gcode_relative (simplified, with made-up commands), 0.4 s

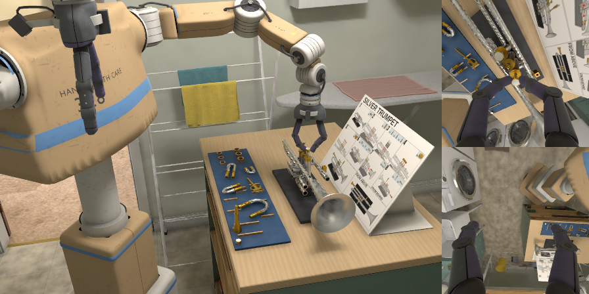R 297 -257 569, 0 0 -100, -57 82 0, 126, tips 0 -74 146, 0 74 147. L 446 452 184, 0 0 -100, 100 9 0, 9, tips 0 14 145, 0 -12 146. Base. Camera 728 -716 784, -40 80 -44, 91 42 -6

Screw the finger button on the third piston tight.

T1 G91 G1 X0.7 Y-0.3 Z-0.2
T2 G91 G1 X1.6 Y-0.2 Z-0.7 A0.4 B-0.2 C-47.4 S0.0
T2 M100 (thumb) 0.0 1.2 0.1
T2 M100 (index) 0.0 -1.5 0.9
